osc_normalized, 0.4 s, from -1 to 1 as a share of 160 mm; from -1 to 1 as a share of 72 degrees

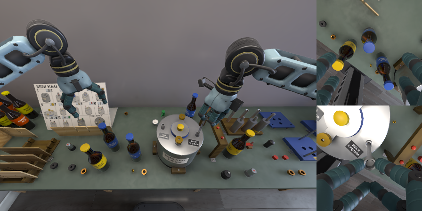R 384 -187 1047, 0 -1 -100, 54 -84 0, 11, tips 18 -13 131, 19 15 131, -19 7 130, -19 -5 130. L 434 259 1072, 0 0 -100, 66 -75 0, 86, tips 19 51 131, 19 -51 131, -19 -51 131, -19 51 131. Base. Head 0 45. Camera 135 0 1368, 70 0 -71, 0 -100 0

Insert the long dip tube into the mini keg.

[0.002, 0.003, -0.340, 0.000, 0.000, 0.000, 1.00, 0.000, 0.000, 0.000, 0.000, 0.000, 0.000, 0.000, 0.000, 0.000, 0.000, 0.000, 0.000, 0.000, 0.000, 0.000, 0.000, 0.000, 0.000, -0.53, 0.000, 0.000, 0.000, 0.000, 0.000, 0.000, 0.000, 0.000, 0.000, 0.000, 0.000, 0.000, 0.000, 0.000, 0.000, 0.000, 0.000]
